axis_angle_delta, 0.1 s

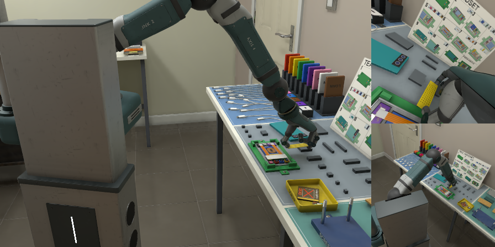R 290 -573 34, 9 10 -99, 18 -98 -9, 36, tips 15 11 115, 15 82 116, 6 44 68. Base. Camera -829 -454 573, 90 21 -38, 21 -98 -3

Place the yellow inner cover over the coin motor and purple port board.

position: 1.1 2.7 0.0; rotation: 0.00 0.00 1.00 2.0; gripper: 3.4; thumb: 0.0 0.2 0.0; index: 0.0 -0.1 0.0; middle: 0.0 0.0 0.0
base: 0.0 0.0 0.0
